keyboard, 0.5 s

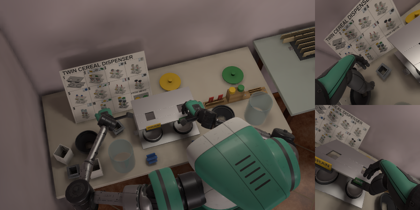R 102 1528 836, -21 97 11, -25 -16 95, 15, tips 15 32 124, 24 61 125, 7 62 125, -10 41 60, -22 40 55. L -257 1557 811, 0 100 -2, 33 -2 -94, 49, tips 15 -19 124, 23 -84 126, 6 -83 125, -10 -40 65, -21 -39 59. Base. Camera 2464, -2 86 50, 100 2 0

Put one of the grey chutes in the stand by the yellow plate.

R> d42 r21 w30 k1 q5 l1 ring 0 1 1 little 1 -1 4 L> d14 f36 w30 i1 q17 thumb 0 -1 0 index 0 1 0 ring 0 0 -1 little 0 -1 0
